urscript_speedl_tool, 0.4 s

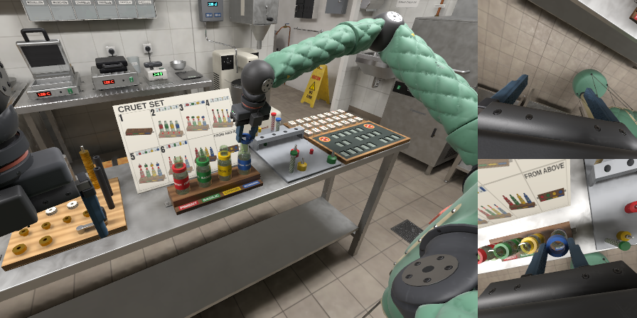R 22 370 706, -13 96 24, 89 0 46, 40. L -235 259 191, 0 100 0, 77 0 64, 110. Base. Camera 1402, 0 54 84, 100 0 0

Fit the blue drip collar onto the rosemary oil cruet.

speedl(in_tool([0.011, 0.001, 0.021, 0.00, -0.08, -0.01]), a=5) # right
rq_move(185) # right
speedl(in_tool([0.000, 0.000, 0.000, 0.00, 0.00, 0.00]), a=5) # left
rq_move(0) # left
set_base([0.000, 0.000, 0.000])
